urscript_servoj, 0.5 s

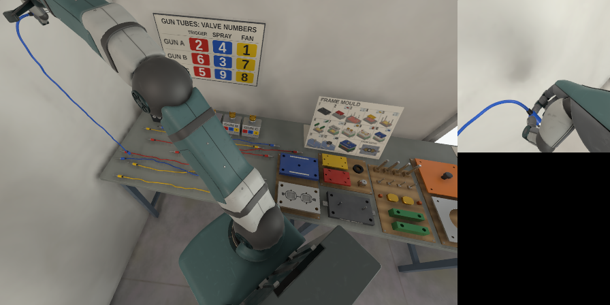R joints -12 38 45 26 0, 832 187 719, 56 13 -82, 80 17 57, 1, tips 18 35 106, 18 57 108, 7 45 63. Torso joints 832. Base. Head -37 55. Camera -2 130 953, 46 -34 -82, -60 -80 0
servoj([-0.2180, 0.6556, 0.7850, 0.4465, 0.0050])
rq_move(251)
set_thumb([0.018, 0.035, 0.106])
set_index([0.018, 0.057, 0.108])
set_middle([0.007, 0.045, 0.063])
set_torso([0.832])
set_base([0.000, 0.000, 0.0000])
set_head([-0.6379, 0.9606])

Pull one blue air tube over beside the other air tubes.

servoj([-0.2233, 0.6105, 0.8939, 0.3823, 0.0076])
rq_move(255)
set_thumb([0.019, 0.040, 0.104])
set_index([0.020, 0.050, 0.103])
set_middle([0.007, 0.045, 0.062])
set_base([0.000, 0.000, -0.0002])
